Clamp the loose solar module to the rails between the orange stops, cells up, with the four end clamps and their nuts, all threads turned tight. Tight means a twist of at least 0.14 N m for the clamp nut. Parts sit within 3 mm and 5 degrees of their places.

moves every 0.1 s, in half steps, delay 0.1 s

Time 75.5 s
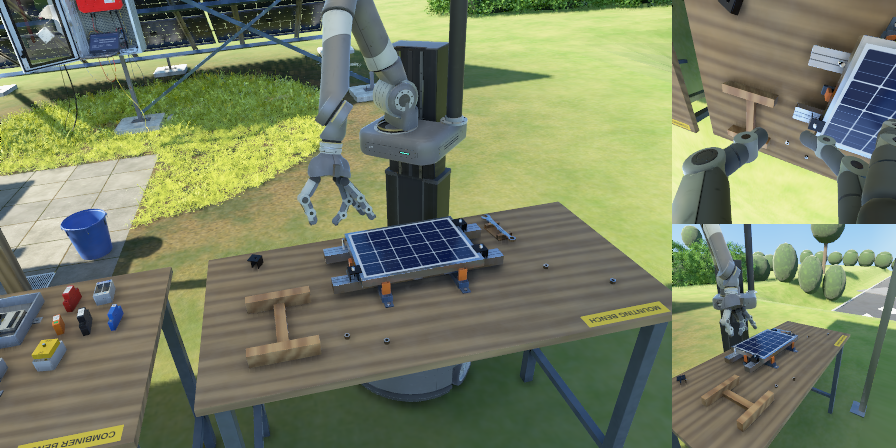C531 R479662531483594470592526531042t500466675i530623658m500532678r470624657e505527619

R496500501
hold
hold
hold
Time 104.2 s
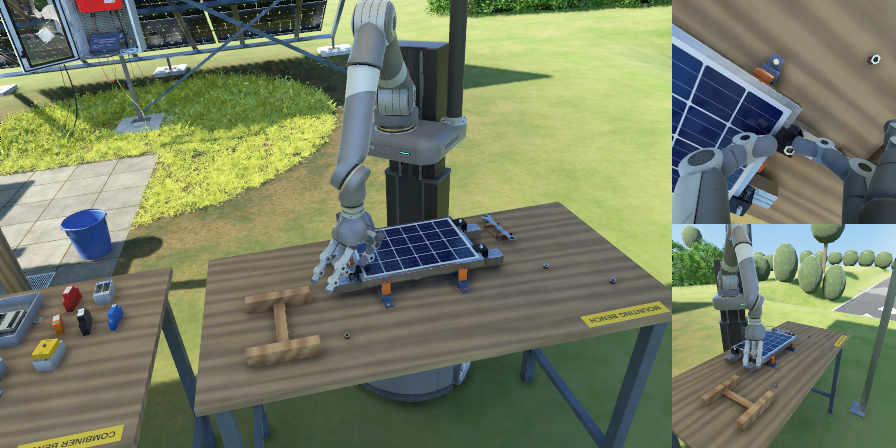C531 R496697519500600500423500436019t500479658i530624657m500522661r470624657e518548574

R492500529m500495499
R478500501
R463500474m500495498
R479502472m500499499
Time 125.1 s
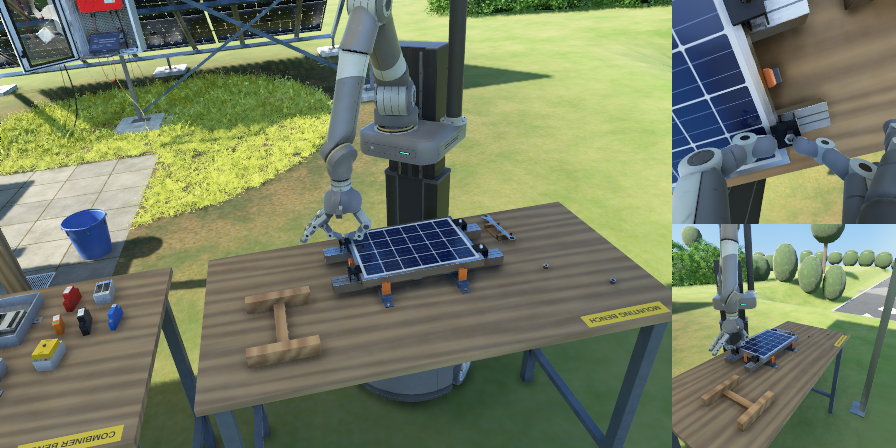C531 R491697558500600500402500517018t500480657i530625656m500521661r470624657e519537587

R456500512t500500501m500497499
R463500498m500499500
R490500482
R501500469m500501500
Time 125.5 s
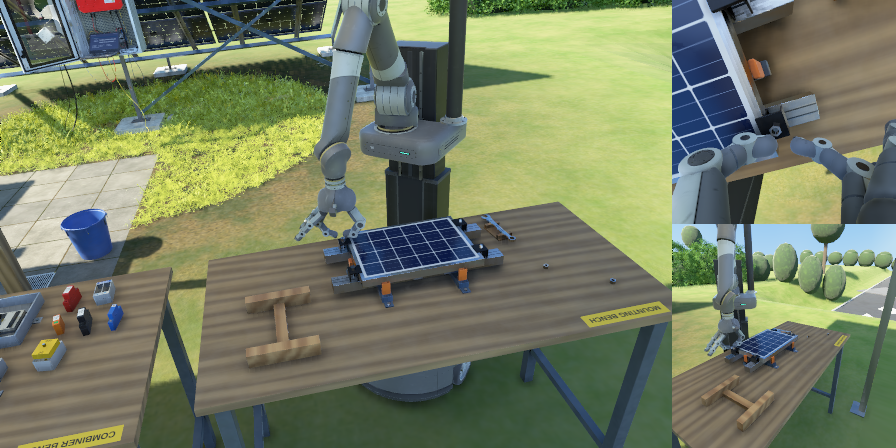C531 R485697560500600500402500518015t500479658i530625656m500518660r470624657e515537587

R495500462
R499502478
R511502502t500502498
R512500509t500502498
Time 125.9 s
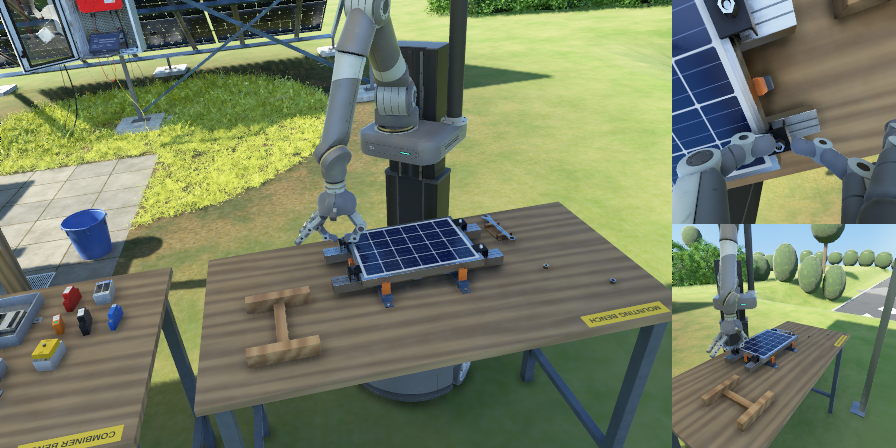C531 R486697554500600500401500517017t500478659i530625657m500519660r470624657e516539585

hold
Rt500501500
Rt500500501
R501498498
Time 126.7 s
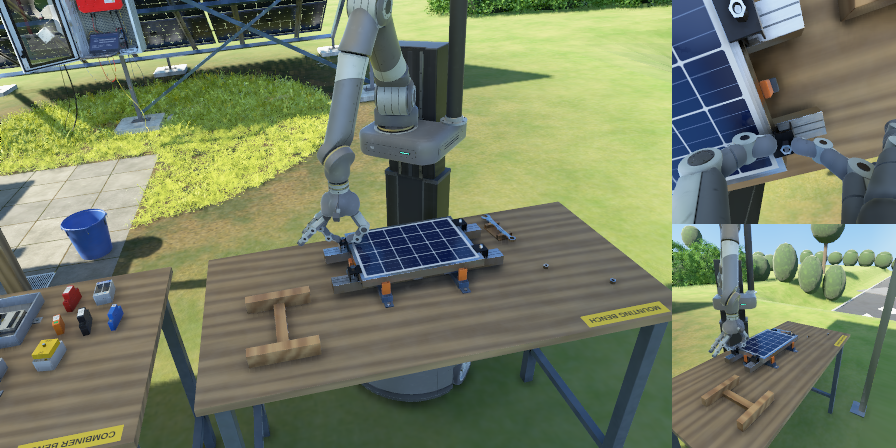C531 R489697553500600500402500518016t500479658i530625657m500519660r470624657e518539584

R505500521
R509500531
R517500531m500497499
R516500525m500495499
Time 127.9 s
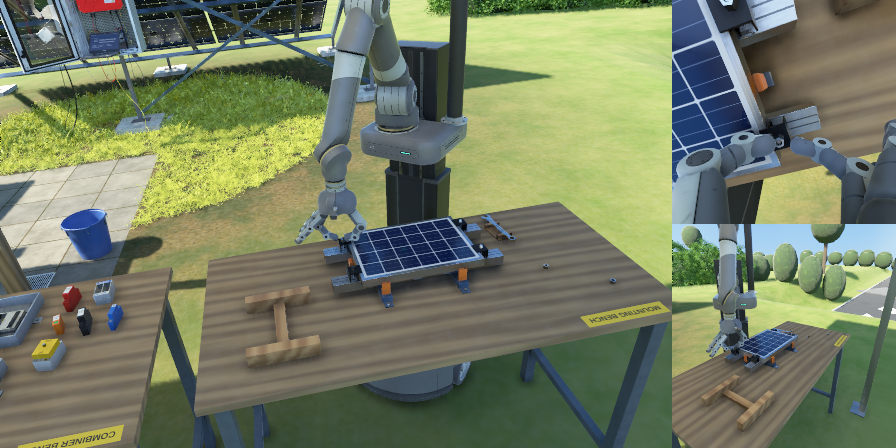C531 R486697554500600500401500517017t500477659i530625657m500518660r470624657e516539585

R513500487
R545500491t500503498
R538500503t500501500
R510500518
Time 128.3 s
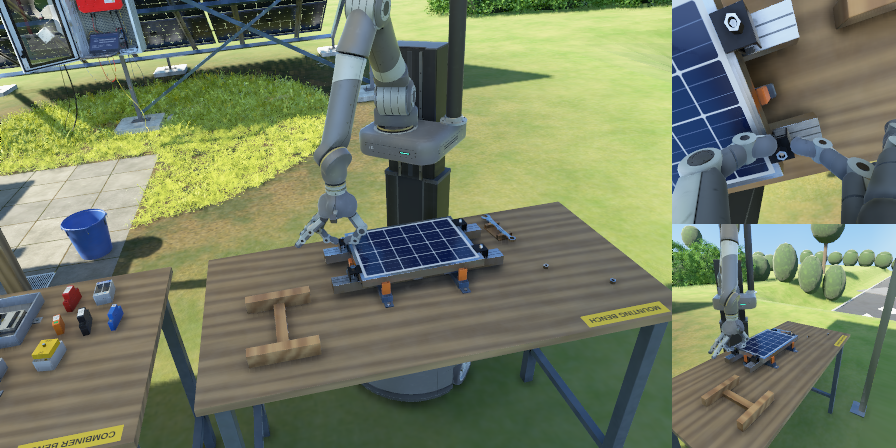C531 R488697551500600500402501517015t500480657i530625657m500518660r470624657e518539584

R499500529t500499501
R506502536
R518500533
R516500523
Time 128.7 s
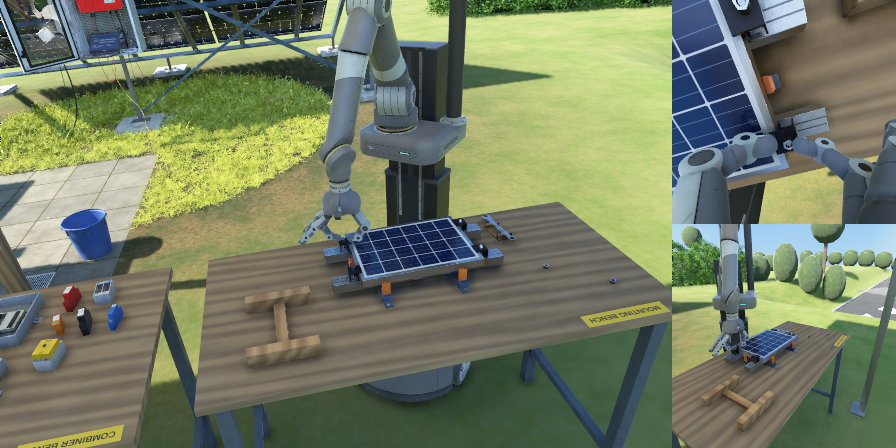C531 R490697556500600500402500517018t500480658i530625657m500521661r470624657e518538586

R488500517m500496498
R458500512m500496499
R463502498m500499500
R488500482
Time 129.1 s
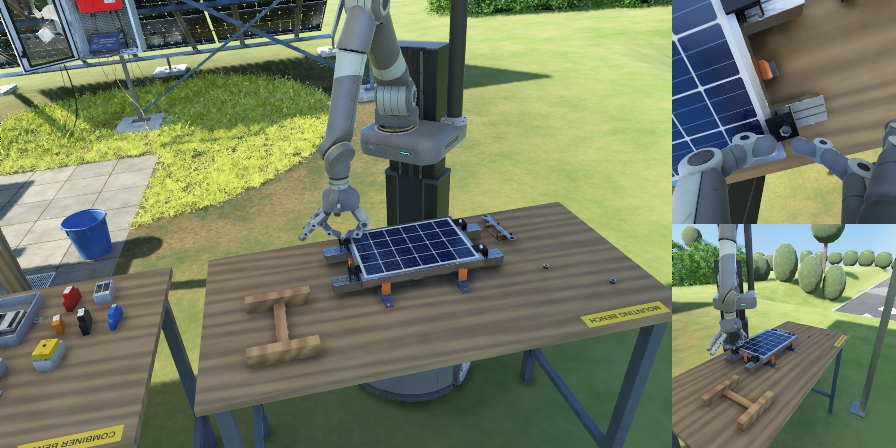C531 R486697560500600500402500518015t500479658i530625657m500518660r470624657e514537588

R501498469m500501500
R492500459
R482502465t500502499
R482502477t500503499
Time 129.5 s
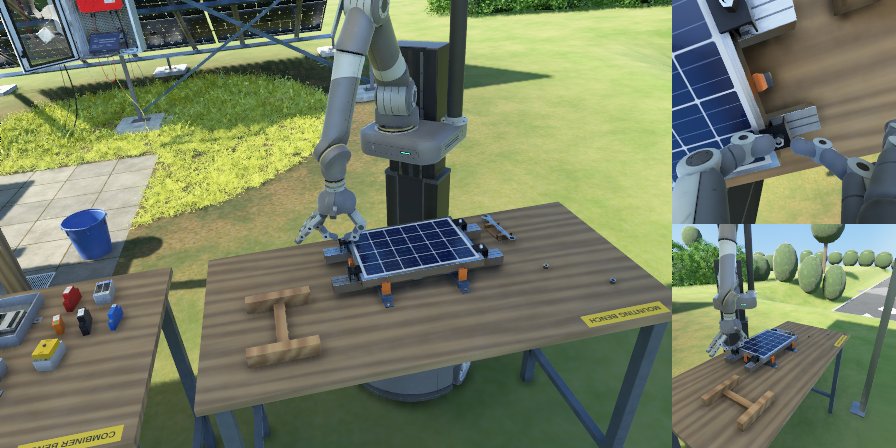C531 R486697555500600500401500517018t500477659i530625657m500518660r470624657e516539586

R513500485t500504498
R543500492t500504498
R538500503t500501499
R512498518
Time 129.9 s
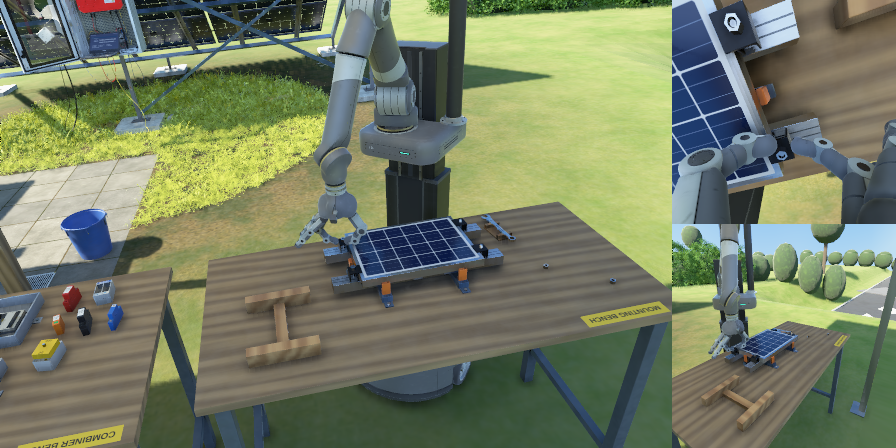C531 R488697551500600500402501517015t500480658i530625657m500519660r470624657e518539584

R499500529
R504502536t500499501
R518500535
R516500523m500497500
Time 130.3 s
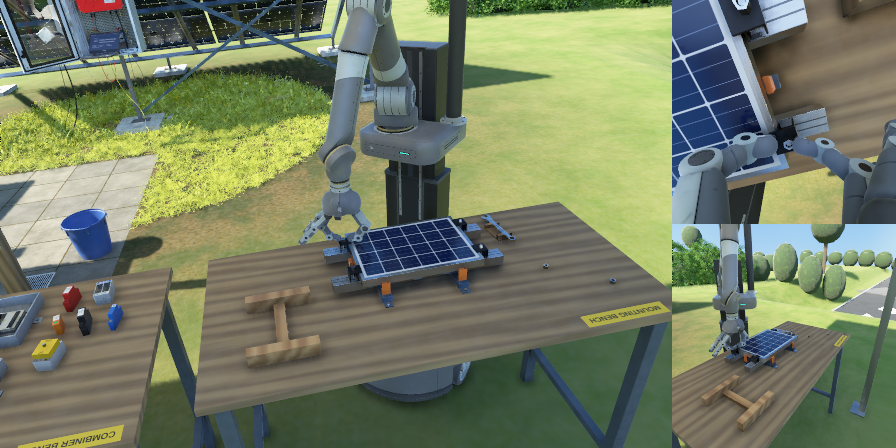C531 R490697556500600500402500517018t500480657i530625657m500521661r470624657e518538586

R487502515m500495499
R458500512
R463500500m500499500
R488500482e492506494
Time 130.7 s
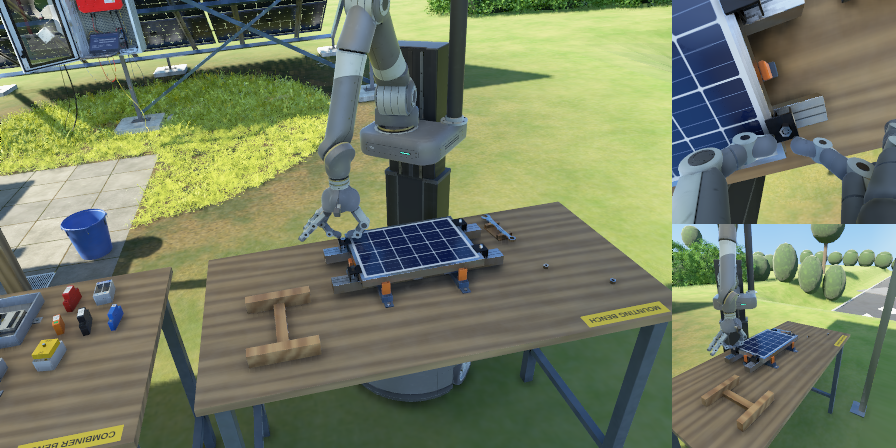C531 R487697560500600500402500517015t500479658i530625657m500518660r470624657e515537588

R501500469m500501500e501508487
R495500460t500497500m500504500e507508484
R500500475t500498499e508504490
R513500501t500498499e508498500
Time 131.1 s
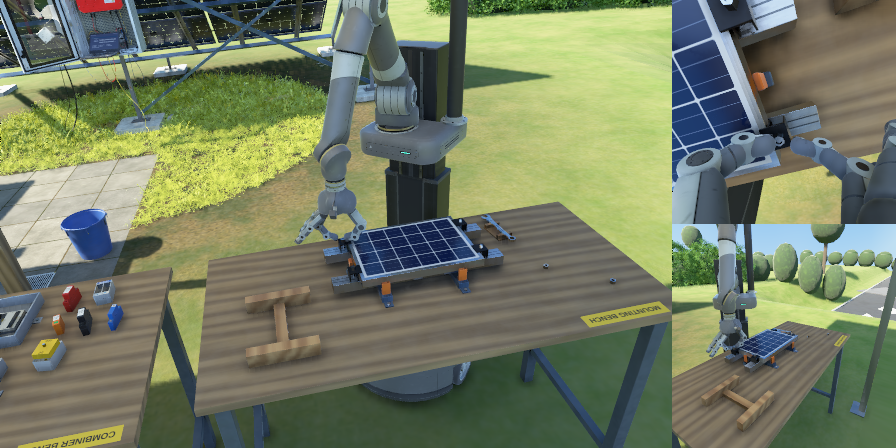C531 R486697554500600500401500517019t500477659i530625657m500519660r470624657e515538586

R512500509t500499499e505498503
R505500505e502500501
hold
hold
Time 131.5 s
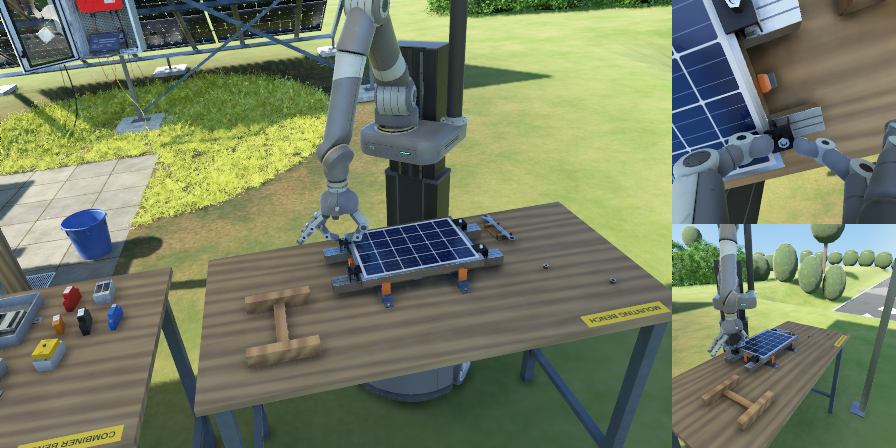C531 R488697555500600500402500517022t500476658i530625657m500521660r470624657e516538586

R502502500500482500500t500505501m500496500
R502504500502466501500m500495500
R500502500502466501500t500505500m500495500
R502500500500474500500t500504500m500495500
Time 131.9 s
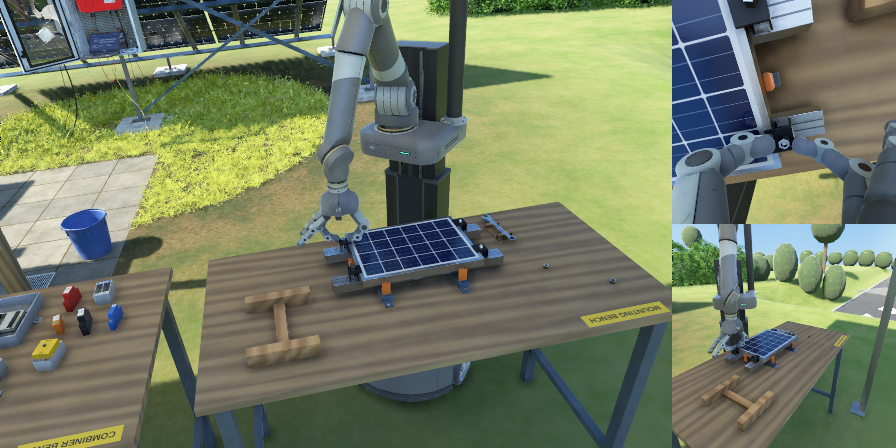C531 R488697555500600500400500505017t500478658i530625657m500519660r470624657e516538586

Rt500504500m500495500
R499500502500504500500m500499500
R500500500500516500500t500504499
R500500500500524500500t500502498i500499501m500494497
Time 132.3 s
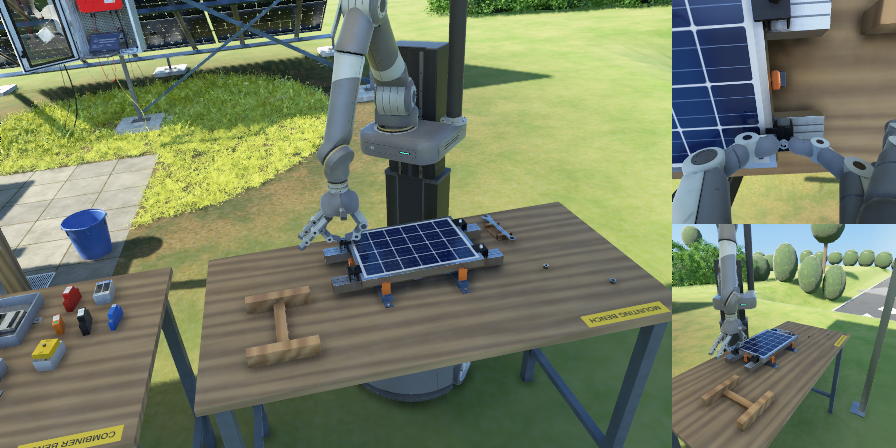C531 R488697555500600500400500497010t500482659i530625657m500516661r470624657e515538586

R500500502500538500500t500507495i500494505m500484491r500495505
R500500500500552500500t500512492i500493506m500476485r500493506
R500500500500560500500t500514491i500493506m500475483r500493506
R502500500500562500500t500515491i500492506m500474484r500492506
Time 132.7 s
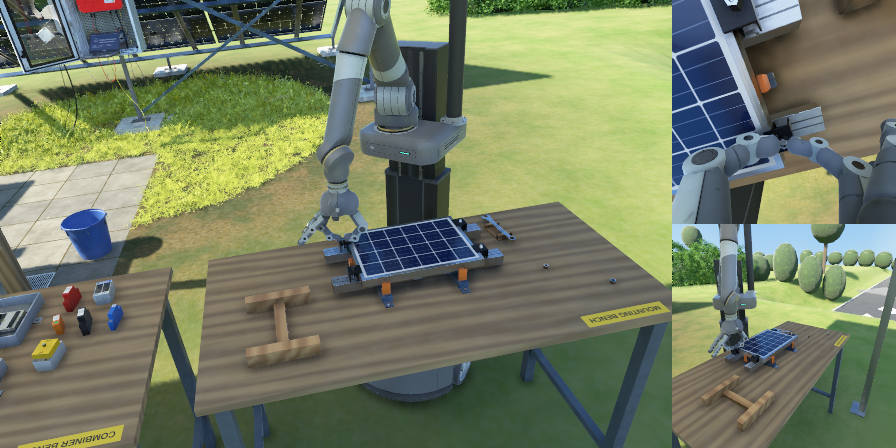C531 R488697555500600500403500523007t500483657i530621660m500514660r470621660e517539585

R502500500500560500500i500492506r500492506
R502500500500560500500i500492506r500492506
R502500500500560500500i500492505m500474483r500492505
R502502501500558500500t500511493i500495503m500479487r500495503
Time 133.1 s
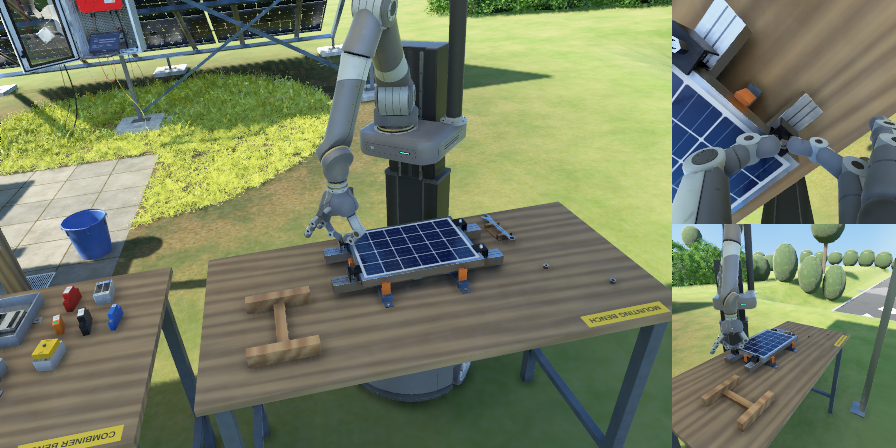C531 R488697555500600500427500569007t500484657i530611668m500514661r470611668e523539582

R502502501500542500500t500504498i500501499m500492496r500501499
R502502501500522500500t500499500i500506496m500500499r500506496
R504504501500508500500t500498500m500502500
Rt500496500i500503498m500503500
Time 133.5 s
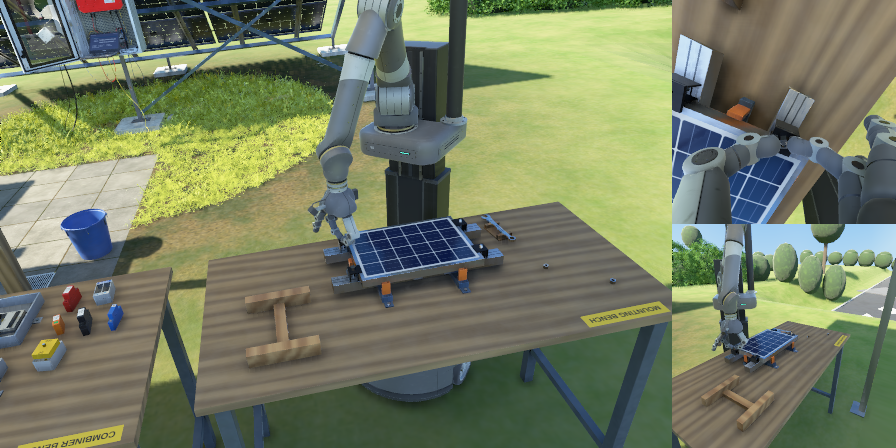C531 R487697555500600500447500585008t500484657i530610668m500515661r470610668e525540581

Rt500495500m500504500
R500500500t500491500i500506496m500507499r500506496
R498500500500500502500t500494500i500509493m500507499r500509493
Ri500509493m500505500r500509493
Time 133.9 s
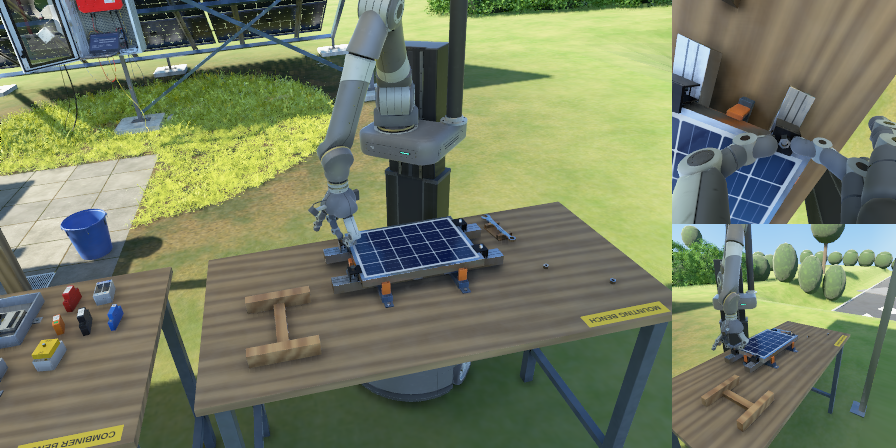C531 R488697555500600500448500585020t500477657i530616664m500521660r470616664e525540580

R500496500t500499500i500506495m500501500r500506495
R500484500i500504496
R502468500500496500500i500502498r500503497
R514454497500484500500
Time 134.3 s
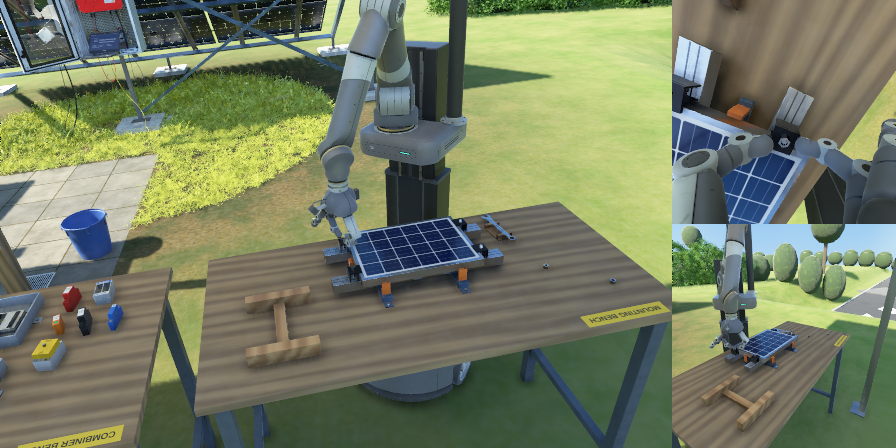C531 R488696555499600500448500585025t500475657i530623658m500523660r470622659e526539581

R529444493498470500500r500502498
R560444486497454503500i500501499r500504496
R590452479493444504500
R609466474491440504500
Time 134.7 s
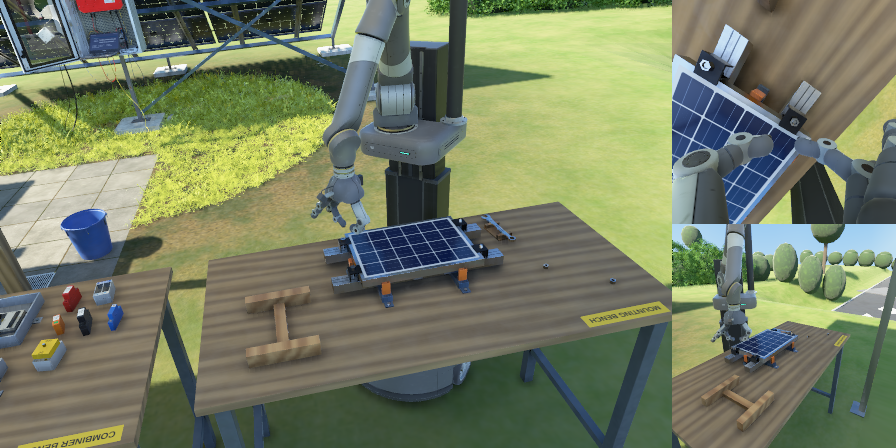C531 R498683553498600497427501568025t500475657i530624657m500523660r470622660e535529595

R615478473491440504500
R616488471493440504500
R618494470493442504500
R620500470492446502500
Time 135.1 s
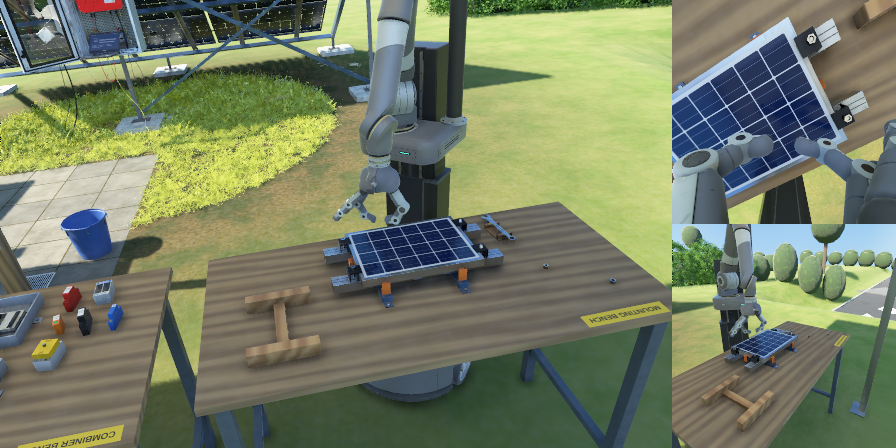C531 R523679546497599490404500528025t500475657i530625657m500523660r470622660e544526603

R619502472492448502500
R616506471494448501500
R618508470496448499500
R618510470496450501500
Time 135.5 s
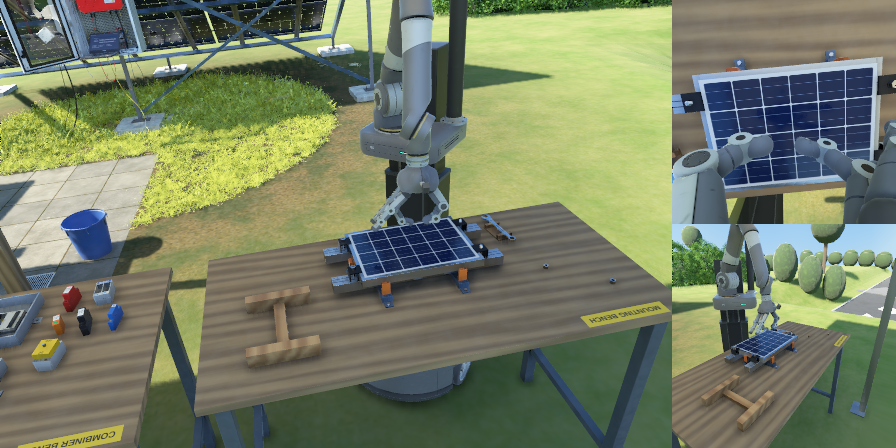C531 R546680540500599485400499492025t500475657i530625657m500523660r470622660e549527602

R616512471498450500500
R618514470500450502500
R616516469500452502500
R616518471500454502500
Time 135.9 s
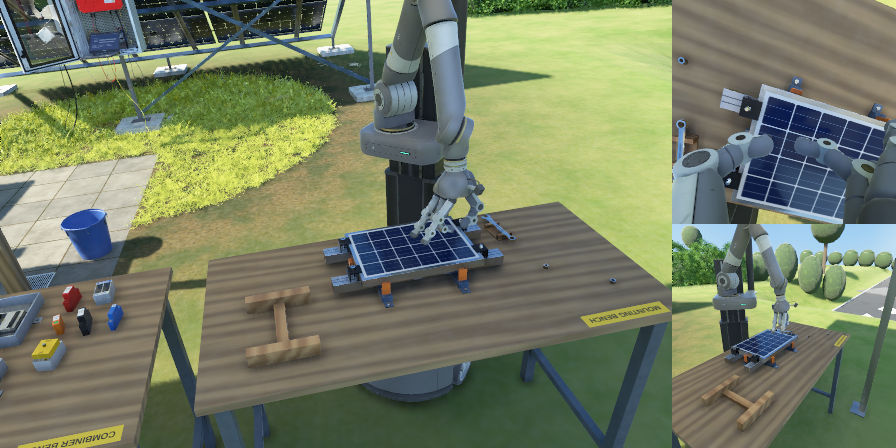C531 R576683533504599485413496451025t500475657i530625657m500523660r470622660e561532595

R616518471503454503500
R618520470503454505500
R618522468503454505500
R616522469505454505500
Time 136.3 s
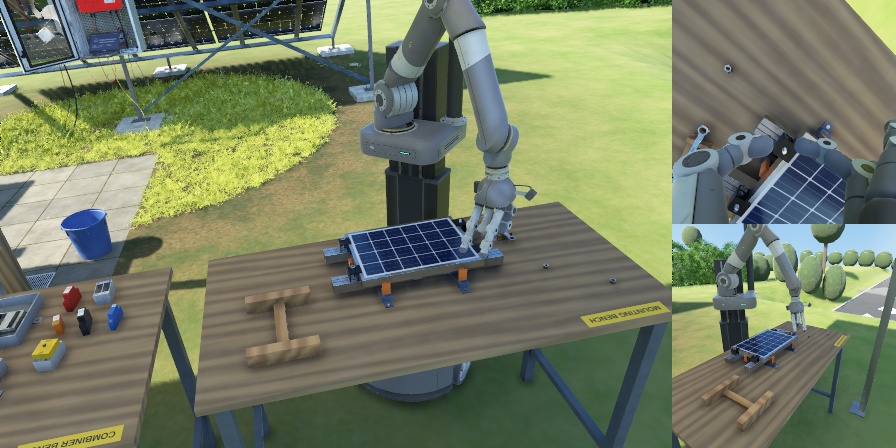C531 R598687527505599489433495426025t500475657i530625657m500523660r470622660e570539589

R614522469505456505500
R616524469503456503500
R616526471503458503500
R614526471505458505500
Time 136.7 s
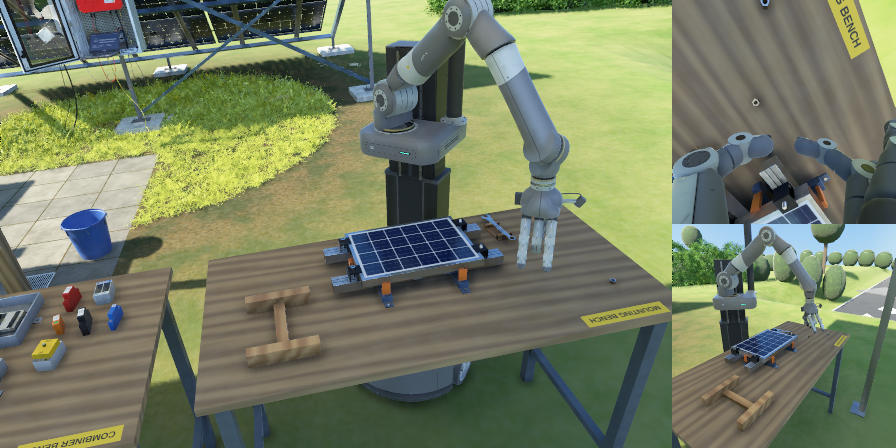C531 R627693520503600495466496406025t500475657i530625657m500523660r470622660e584556578

R614528471505460503500
R610528470502462501500
R604528472500464502500
R595526476500470502500
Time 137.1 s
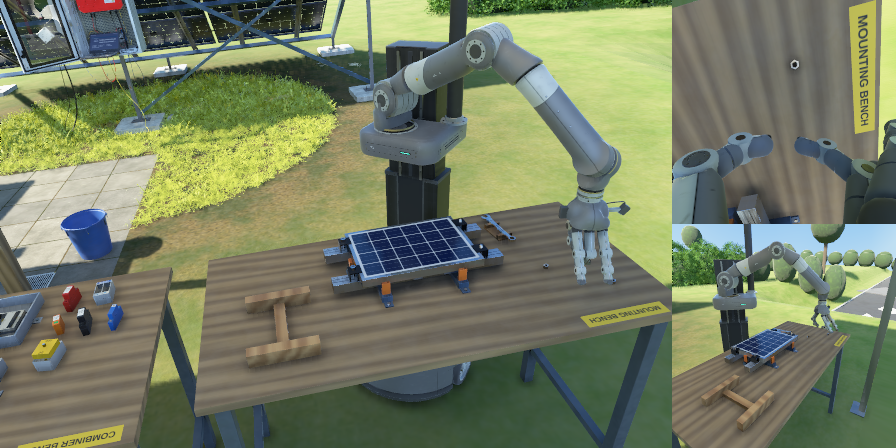C531 R649698514501600499493499400025t500475657i530625657m500523660r470622660e593571573

R585526478500476500500
R564520483500482498500
R542512488500488498500
R521504493498494499500
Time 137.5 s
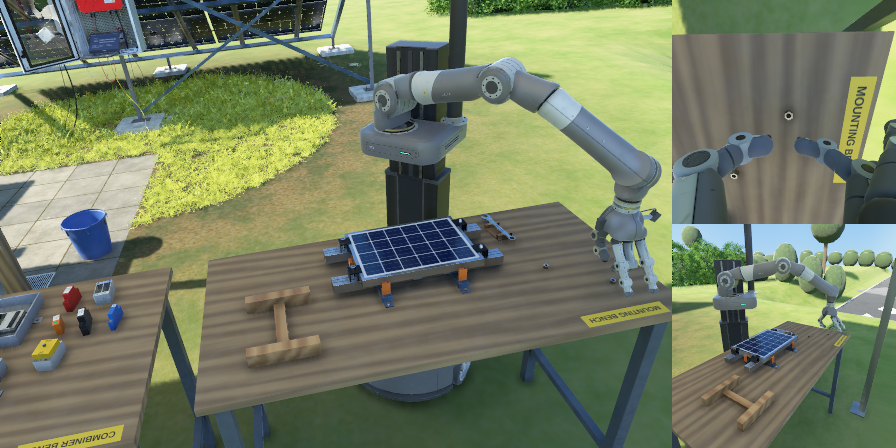C531 R667704510499600501512501401025t500475657i530625657m500523660r470622660e603593571

R505502497
hold
hold
R501514498
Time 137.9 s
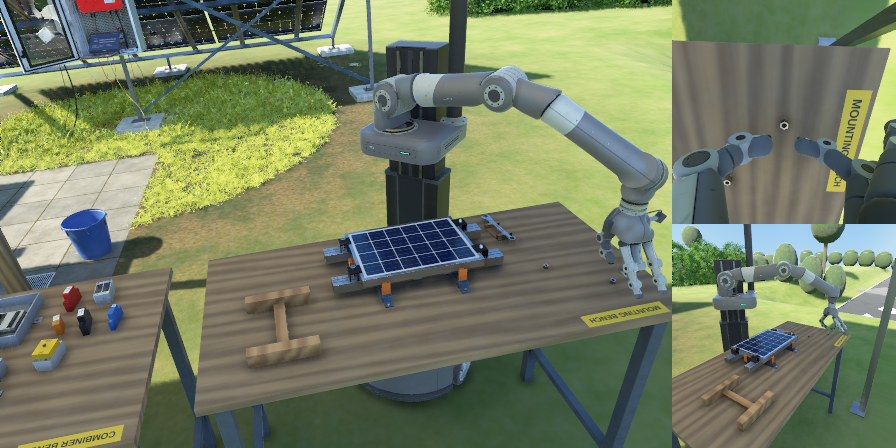C531 R670705509499600500515500401025t500475657i530625657m500523660r470622660e604597571

R501532498500500498500
R500542500
R500538500
R500532500
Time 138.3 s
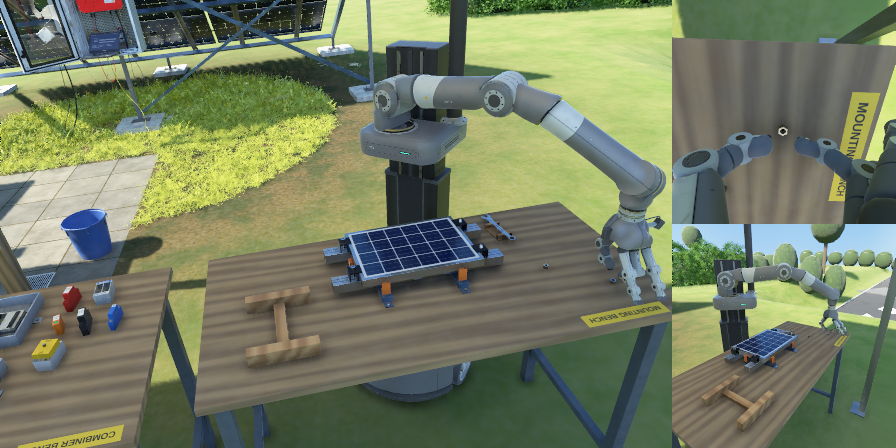C531 R670710508500600500515500401025t500475657i530625657m500523660r470622660e605601571

R500524500t500504500m500496500r500503497
R500520500m500495500
R500514500t500504500m500495500
R500508502t500504500m500495500
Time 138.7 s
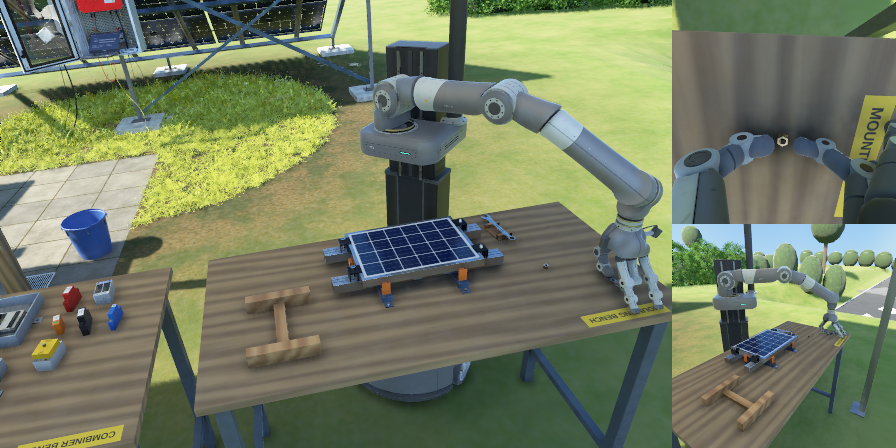C531 R670716508500600500515500401020t500477657i530625657m500520660r470621660e605606570

Rm500495500
Rt500503500m500495500
Rt500503500m500495500
Rt500501500m500499500
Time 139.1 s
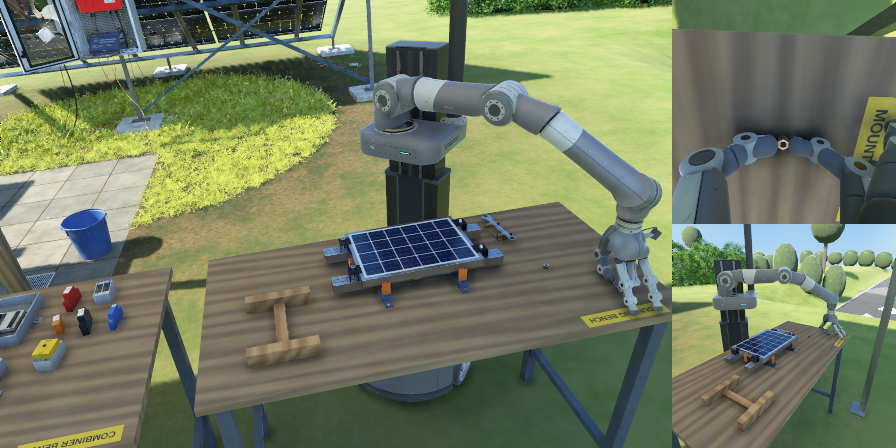C531 R670717509500600500515500401011t500480658i530625657m500515660r470621660e605606570

Rt500500499i500499501m500498498r500503497
Rt500502498i500494505m500495497r500499500
Rt500503498i500493506m500493496r500495504
R500494500i500492506r500493506
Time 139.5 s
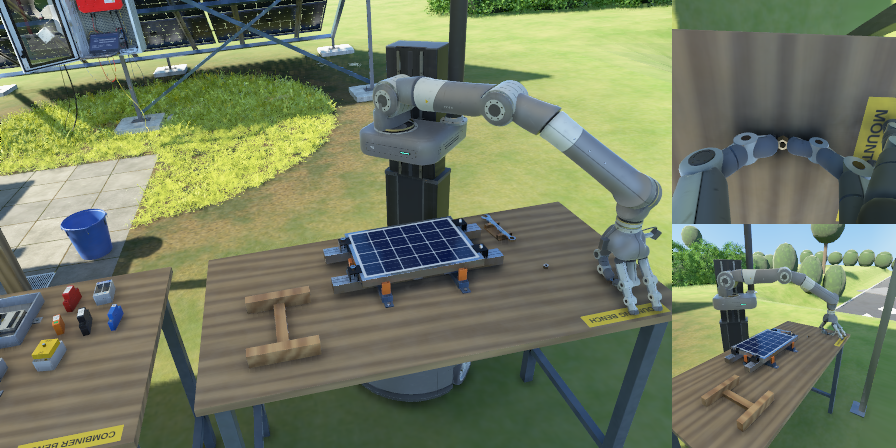C531 R670717508500600500515500401009t500481657i530621660m500513659r470618662e605606570

R499482502t500505498i500492506m500494497r500492506
R497476503502492500500i500492506r500493505
R492472502500480498500i500492505m500494498
R481470505495466497500i500492505r500495503
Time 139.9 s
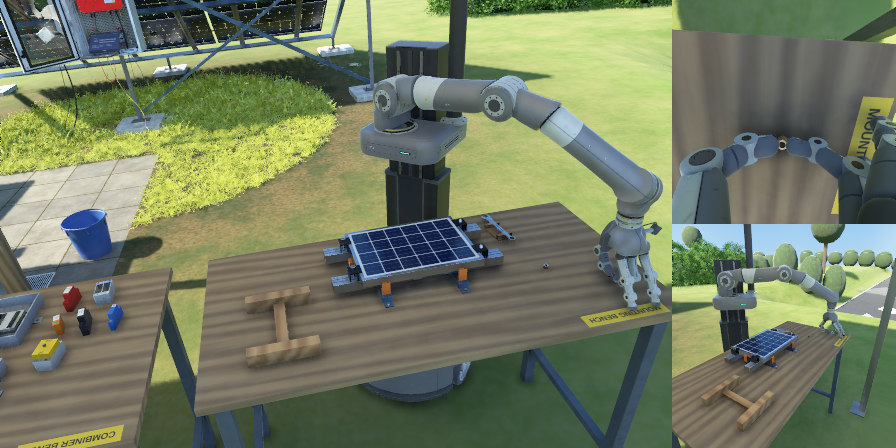C531 R670714509500600500520500402008t500481657i530613666m500513659r470610668e605603570

R467466510492452494500i500492505m500493497r500495503
R456466514488442493500t500505498i500492505r500495503
R446466517484436492500i500492505r500495503
R440468522482434494500i500491504r500496502
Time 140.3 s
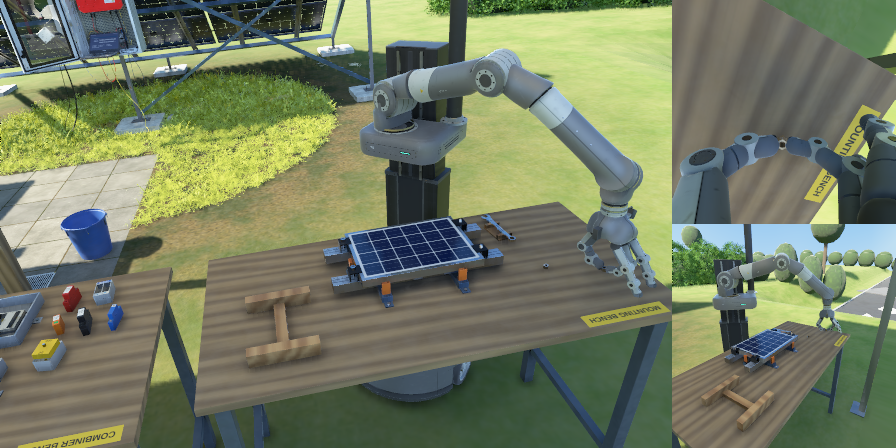C531 R661706511508599492560488421008t500482657i530602673m500513660r470605672e594579569

R430470525479430497500
R422474526475424500500i500495502r500497501
R418474527474422504500r500497501
R414476528478422509500r500496502
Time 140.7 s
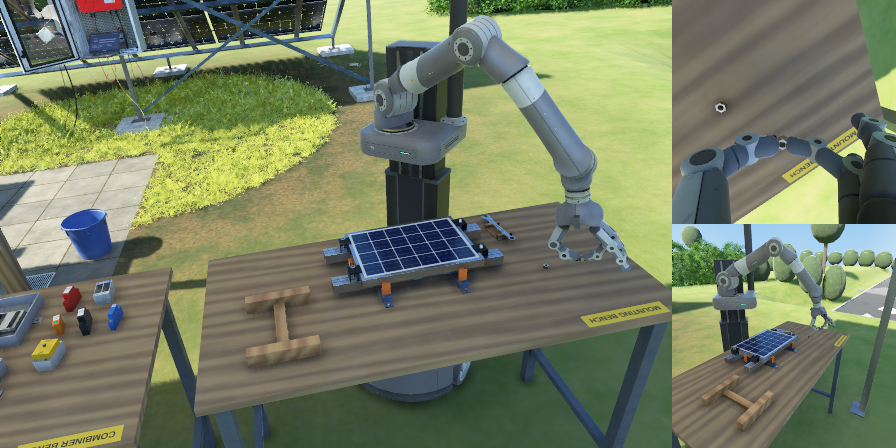C531 R647700516516597481590478462007t500482657i530596675m500513660r470601674e583564571

R413478531483422516500r500495502
R410480527487422522500
R410480527491422525500
R410482527498422527500
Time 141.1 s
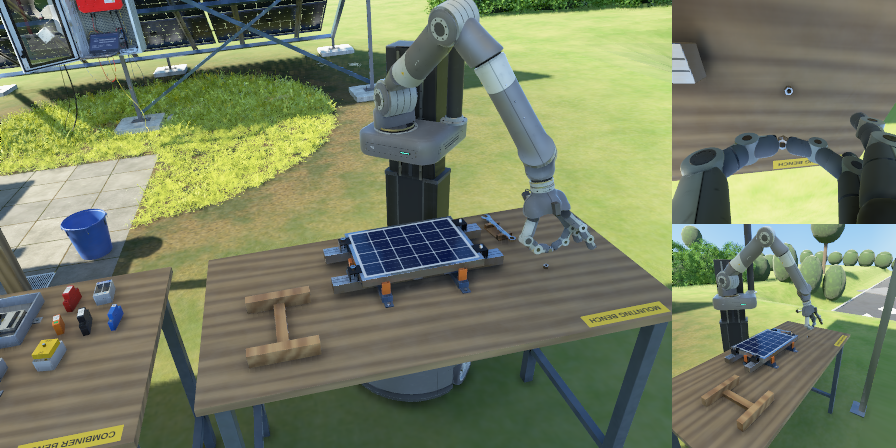C531 R628695522517596479596488524007t500482657i530595676m500513660r470596676e569552574

R413486524504426526500
R417490522508432525500
R417492522511432522500
R415494524513432520500
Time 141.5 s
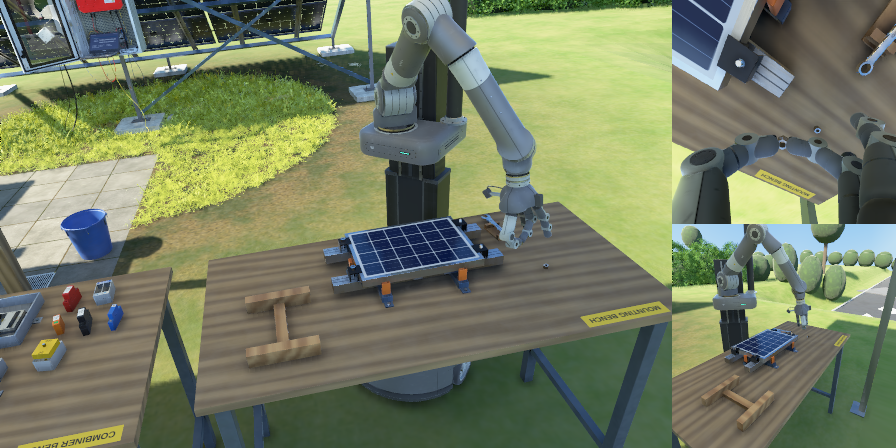C531 R609692528509599488569503572007t500482657i530595676m500513660r470595676e552548572

R415496522514436517500
R423500522513442511500
R439504518510456506500
R456506512505472505500
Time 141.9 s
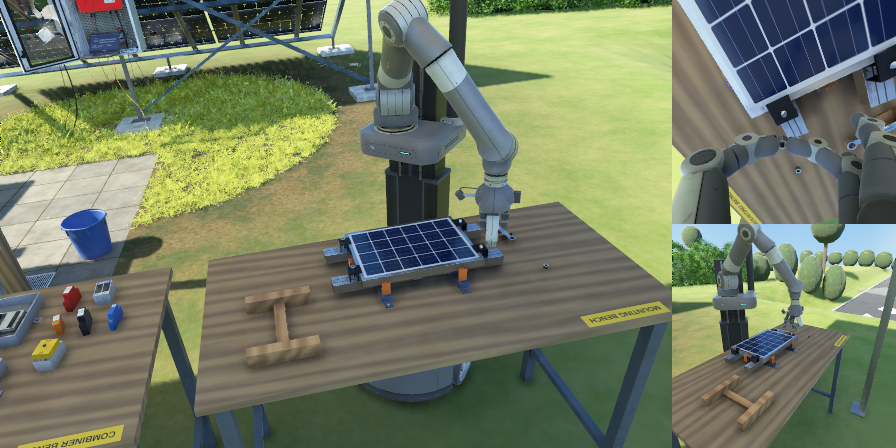C531 R592691533502600498528501596007t500482657i530595676m500513660r470595676e537548571

R473506508503484503500
hold
hold
hold
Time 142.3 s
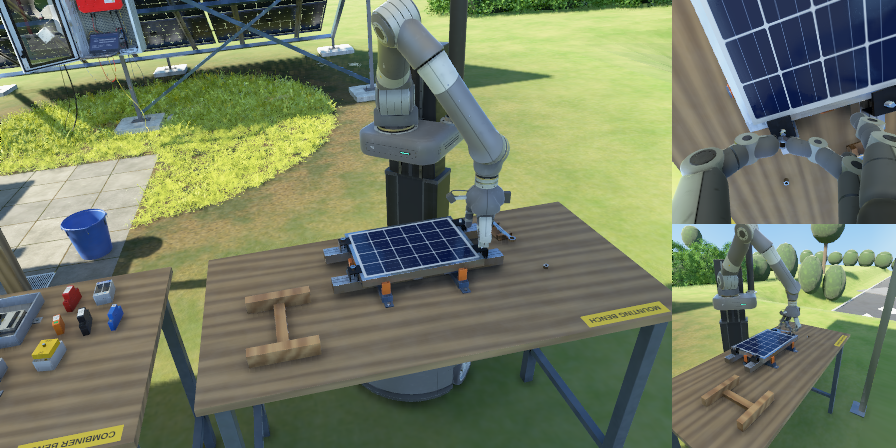C531 R587692535500600500517500598007t500482657i530595676m500513660r470595676e533548571

R498508500492502502500
R499516502484500504500
R499514504488500503500
R500510502494500501500
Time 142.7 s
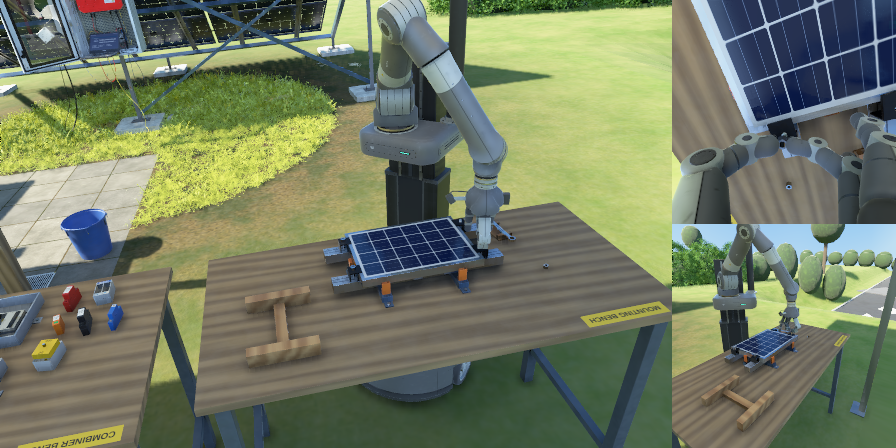C531 R587695535499600493518507598007t500482657i530595676m500513660r470595676e538546572

R498510499
R500508500500504500500
R502504500500516500500
R500502500500536500500
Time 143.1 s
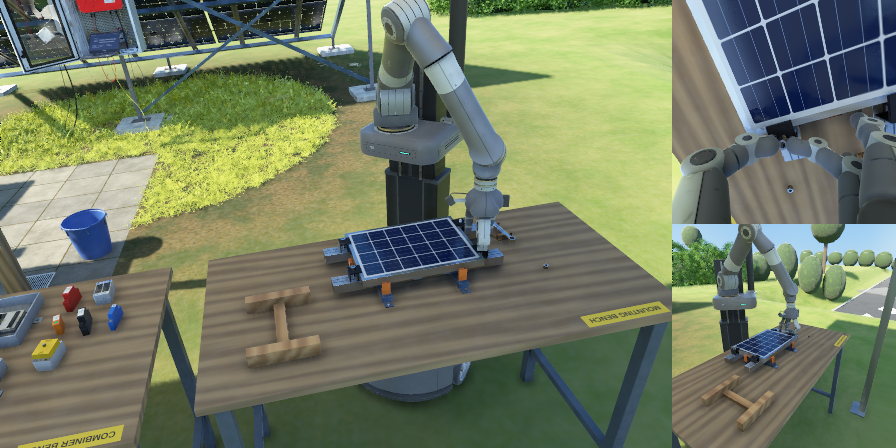C531 R586696535498600492520508598007t500482657i530595676m500513660r470595676e539547572

R500500500500568500500
R502500500500594500500
R501500498500606500500
R501500498500610500500
